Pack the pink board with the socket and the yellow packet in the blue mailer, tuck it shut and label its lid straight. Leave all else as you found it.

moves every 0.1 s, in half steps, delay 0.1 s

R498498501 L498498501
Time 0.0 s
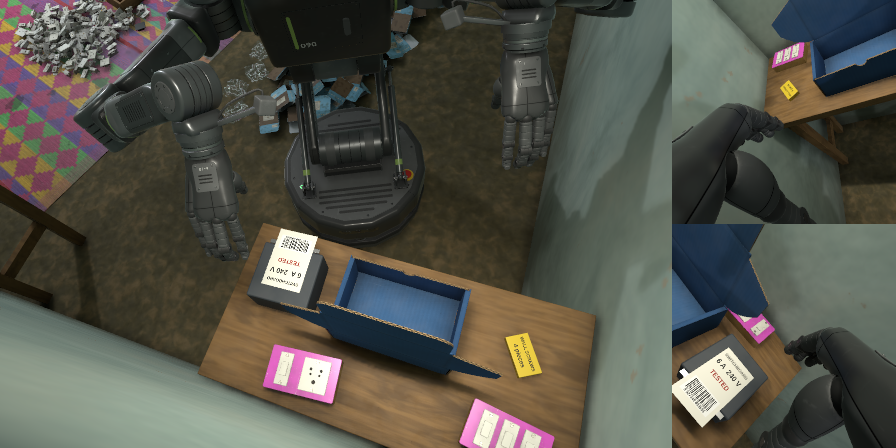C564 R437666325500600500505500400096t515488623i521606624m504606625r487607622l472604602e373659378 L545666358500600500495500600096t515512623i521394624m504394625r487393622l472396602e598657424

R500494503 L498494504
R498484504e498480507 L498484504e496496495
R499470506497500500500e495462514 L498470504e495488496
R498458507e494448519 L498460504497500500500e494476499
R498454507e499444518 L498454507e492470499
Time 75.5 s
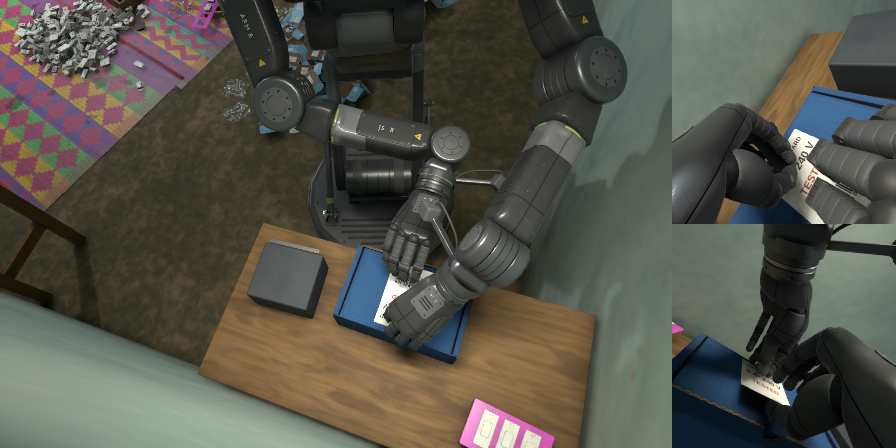C564 R506694309473573437468432434020t516528624i521563626m504562625r487563621l473565609e453663383 L501697292490599507583504556002t516460622i521443624m504443623r487441621l472439609e568645365

R499494506 Lm500495503
Rt499500500 Lt499508502i500497501
R500494503t499501500 Lt499508502m499494503r500498501
Lt499509502i500499500
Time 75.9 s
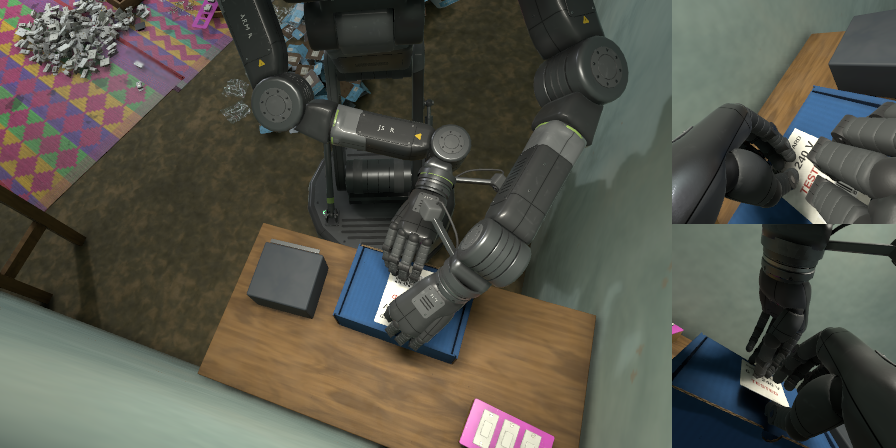C564 R506694309473573437468432434020t516527624i521563626m504562625r487564621l473566609e452663382 L501696292490599508582504556006t516462623i521440626m504442624r487439621l472437609e569645365

Rt498502500 Lm499493504
Lt499509502r500498500
R499498506t500502501 Lt499509502m500493504
R502498513 Lm500492503r500500499
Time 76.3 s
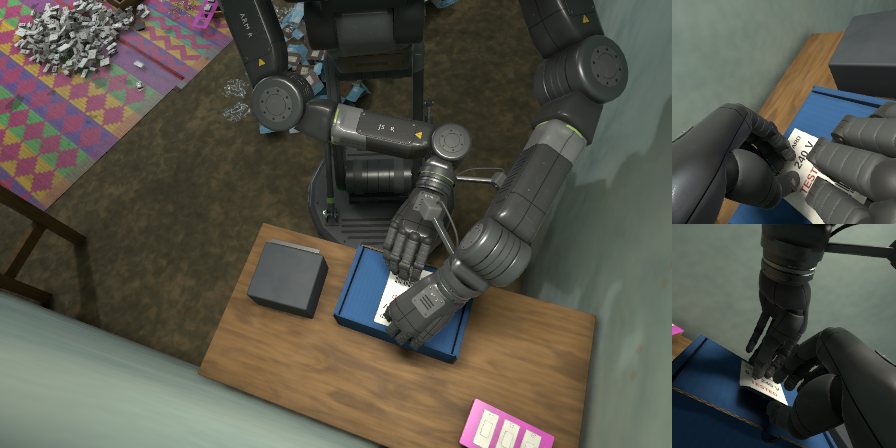C564 R506693309473573437468432434018t514529624i521563626m504562625r487564621l473566609e452663382 L501696292490599508582504556010t515465624i521439626m504441624r487438622l472437609e569645365

R506498521t501501500 Lt499508501m500492503r500501500
R508498524
R505498524 Lm499491504r500501500
R507498522
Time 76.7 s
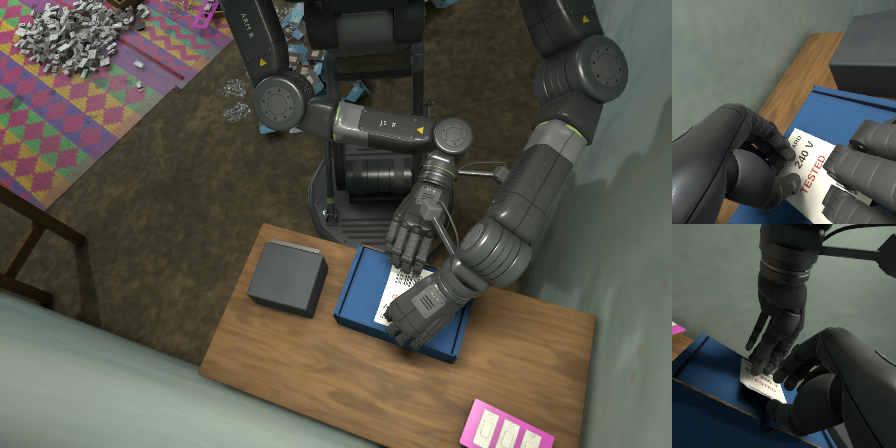C564 R507693312473573437468432434017t515531624i521563626m504562625r487564621l473566609e453664383 L501696292490599508582504557012t515467624i521439626m504441625r487438622l472437609e568645365

R503498518
Lm500491504
Lt500505501m500490504
hold
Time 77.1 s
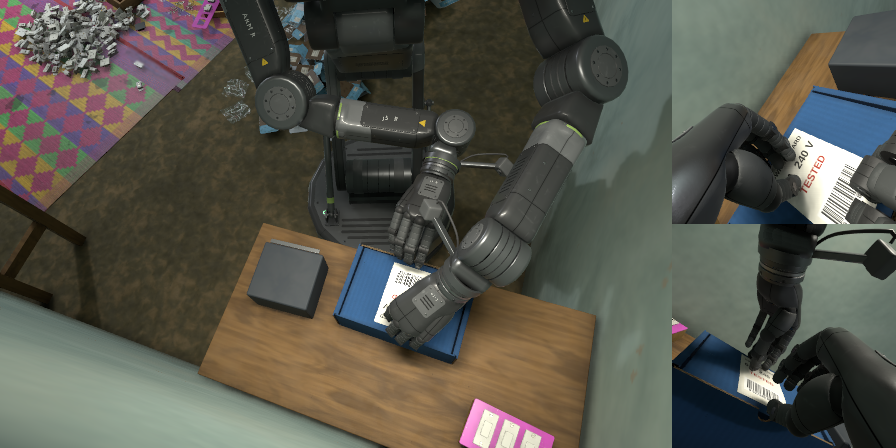C564 R508693316473573437468432434017t515531624i521563626m504562625r487564621l473566609e453664384 L501696292490599508582504556014t515469624i521439626m504441625r487439621l472437609e568645365

Lt500504501
Lm499489504
Lt500503501
hold
R499500498
Lt500503501m500489504
Lt500502501
R497498500
hold
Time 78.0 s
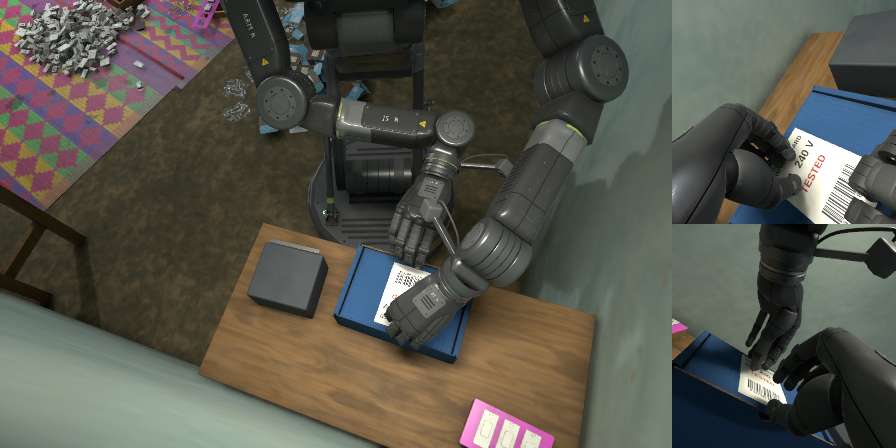C564 R508693315473573437468432434017t515531624i521563626m504562625r487564621l473566609e453664384 L501696292490599508582504557014t515468625i521439626m504439625r487439621l472437609e569645365

R493498500499500498500 Lt499502500
R471496504498500494500
R444494509496500488500e435510497
R420492513494500482500e409514499
R410492513492500479500e399514506 L499512508t499501500
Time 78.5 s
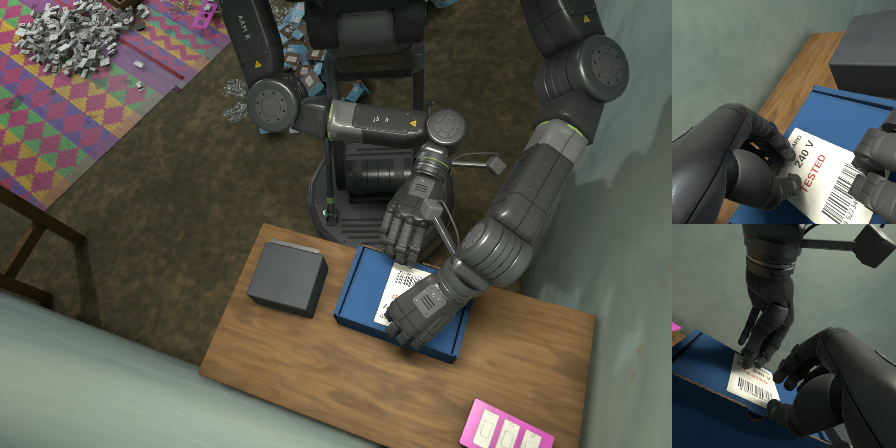C564 R502692316478573436465432435017t515531624i521563626m504562625r487564621l473566609e442666383 L501696292490599508582504557014t515468625i521439626m504439625r487439621l472437609e569645365

R409502506493500480500e404514512 L499512526506502491500m499490504
R422510499492500483500e419508516 L499510546512504483500
R448522497494502489500e451508514 L507510565516504481500t500499500m500493504
R474528499e481508512 L515512576516504481500m500496504
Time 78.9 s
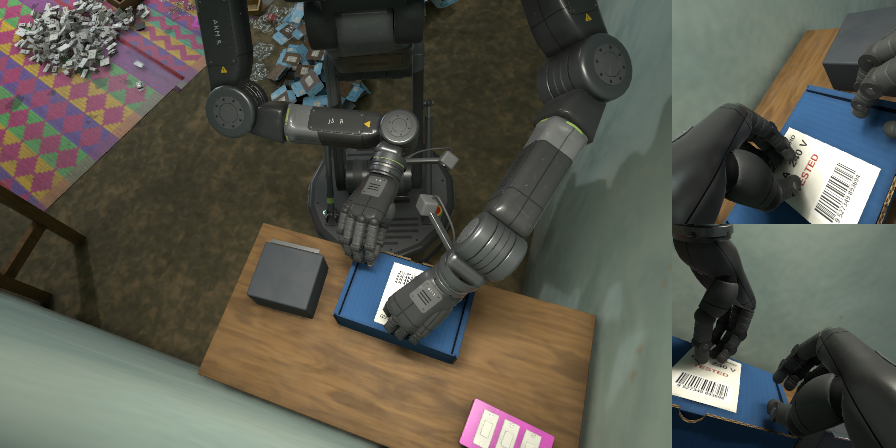C564 R485693317487572432456434439017t515531624i521563626m504562625r487564621l473566609e425668386 L501696297496599511583497556018t514469625i521439626m503434626r487439621l472437609e571644365

R494524502 L524516582512502486500m501499503
L526518578m501500502
Rt499495502 L506520561m501502501
Rt499493502 L476516535m500501501
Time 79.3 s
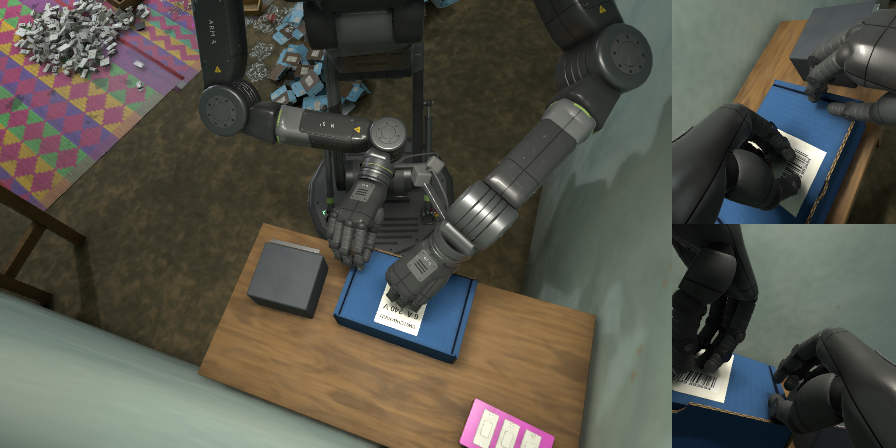C564 R484696317488572431455434440011t516536623i521563626m504562625r487564621l473566609e425669387 L504695309502599514583490555017t515468625i521439626m504433628r487439621l472437609e578644369

Rt499491503 L461514492m500500501
Rt499489503 L461508452m500497501
R496504498t499488503 L465504426
Rt498487502 L471504422m500491503
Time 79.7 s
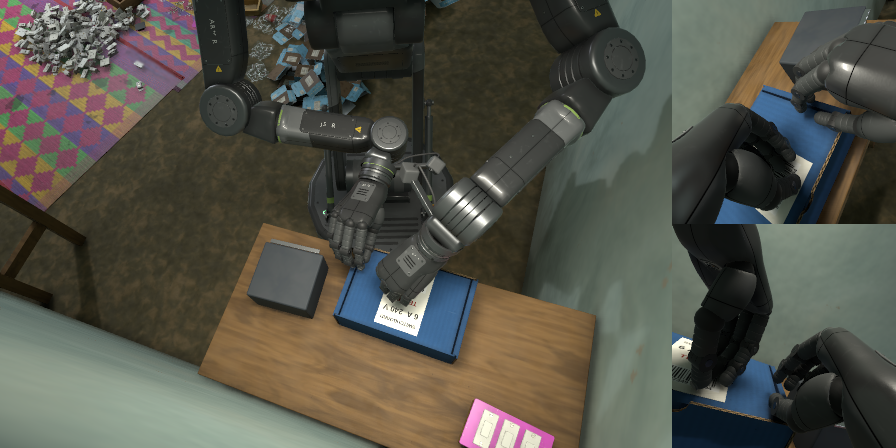C564 R484696317487571431455434440011t516537623i521563626m504562625r487564621l473566609e425669387 L499697309503599516583488554011t515468625i521440625m504444624r488439621l472437609e573645367

Rt498486502 L498504441m500490503
Rt498486502 L530504463m500490504r500498501
Rt497485503 L550506477i500498501m499490504
Rt497485503 L555508486i500499500m499491504e526494505
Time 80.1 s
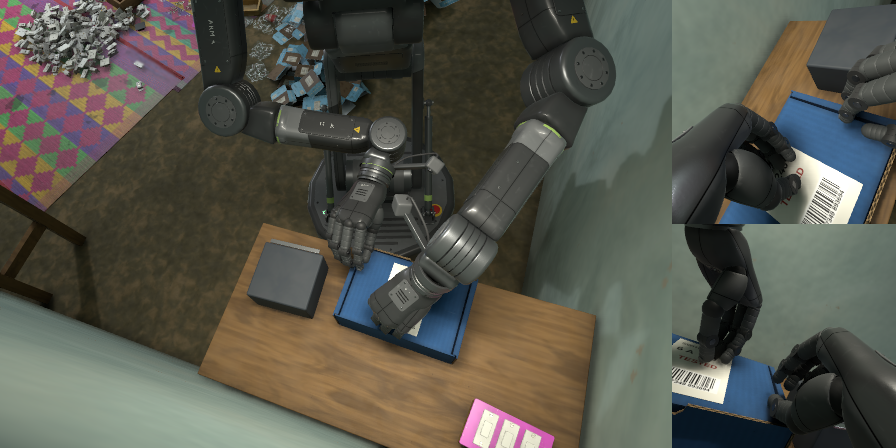C564 R483696317488571431455434440013t517535623i521563626m504562625r487564621l473566609e425669387 L499696296503599517583488554013t515468625i521439626m505440625r488439622l472437609e564642362

Rt496484503 L550510520m499492503
Rt496483503 L546512555
Rt496483502 L541514582m499497502
Rt497482502 L537514582
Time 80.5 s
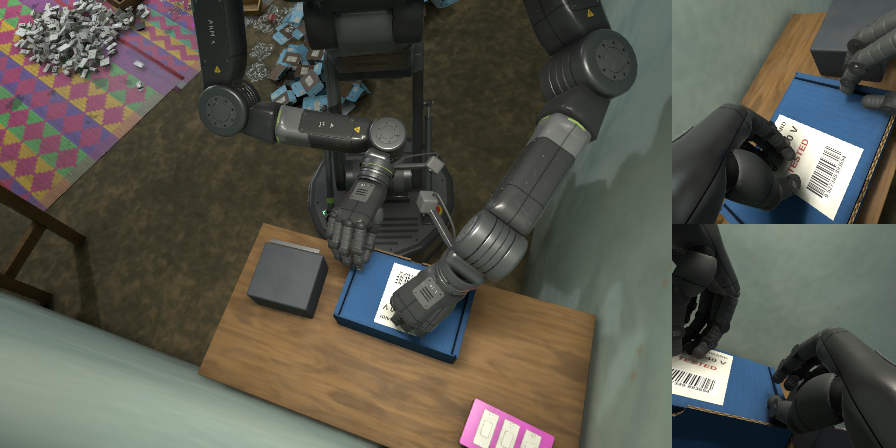C564 R483696317488571431455434440013t515534624i521563626m504562625r487564621l473566609e425669386 L507696301503599515583489554016t515468625i521439625m504434626r488438622l472437609e576643367

Rt497481502 L523514558i500501500m500500502
L510512527m501500502
Rt497481503 Lm501500501
Rt497480503 Lm500500501
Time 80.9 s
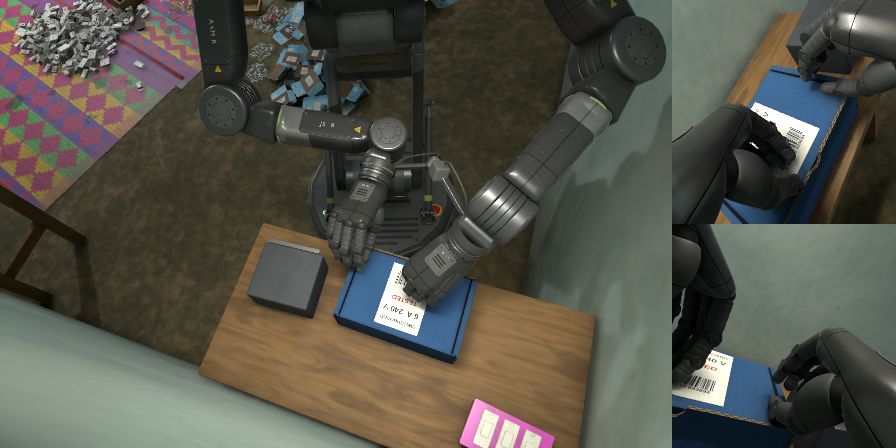C564 R484696317488571431455434440014t515533624i521563626m504562625r487564621l473566609e425669386 L511696310503599515583489554015t515468625i521439625m504437626r488438622l472437609e582644371

Lm500500501
R498500504t497473501i500506500m500507500r500506500l500506500 L504500505t500505500i500494500m500494501r500495500l501494500
R498484507t497465500i500512500m500512501r500511500l500511500 L508480504t500510500i500489500m501487501r500490500l500491500
R493466520t497461498i500513500m500513501r500512500l500513500 L507456490501496502500t500513500i500486500m501485500r500490500l500489500
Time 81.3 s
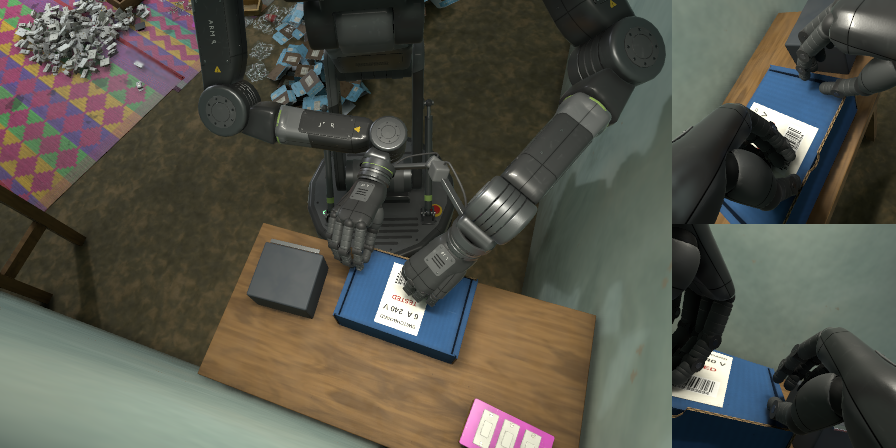C564 R483695317487571431455434440023t515528624i521566626m504566625r487567621l473569609e425669386 L511696310503599516583488554019t515470625i521436625m504436626r488435622l472434610e583644371

R484454539502498503500t498467497r500509500 L503436468496492505500m500488499r500491500l500490500
R474448559505500506500m500504500 L500430447495486506500m500497499
R465446574504500509500t500493498e468520537 L495430431492480509500
R462450576504500509500t501513502e472536559 L494434422490478510500m500502500
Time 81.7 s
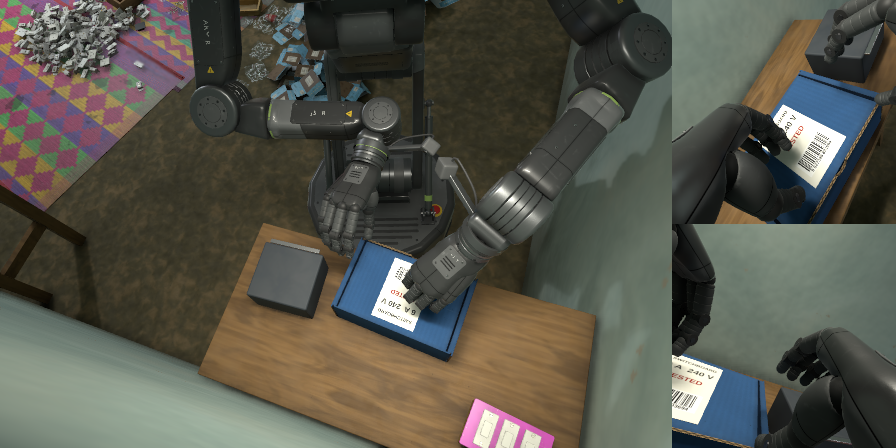C564 R481687323486572432456434439068t513494623i521577626m504577626r487578621l473580609e420669387 L512686304500599515581491559043t514481625i521425625m504422626r488425622l472423610e582640369

R461454577503500510500t502521503e476540568 L494438422490478510500
R467460565502500509500t501520502e484532559 L495448434492480509500
R474468549e493526550 L496460448493484508500
R484480529501502504500e498516534 L499474468496490505500m500501500
